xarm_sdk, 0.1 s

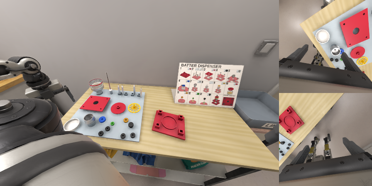R 365 -172 330, 0 0 -100, 0 -100 0, 110. L 108 567 191, 4 -3 -100, 98 -17 5, 110. Base. Head 39 39. Camera 107 54 532, 60 49 -63, 63 -78 0
right.set_servo_cartesian([365.3, -172.2, 329.6, -179.9, 0.0, 0.0])
right.set_gripper_position(850)
left.set_servo_cartesian([107.9, 567.3, 190.8, 177.3, 1.3, 80.2])
left.set_gripper_position(850)
base.move(0.0, 0.0, 0.0)
head.move(38.8, 39.1)

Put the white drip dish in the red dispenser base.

right.set_servo_cartesian([365.3, -172.3, 329.6, -179.9, 0.0, 0.0])
left.set_servo_cartesian([98.3, 573.0, 191.8, 179.5, 0.0, 80.2])
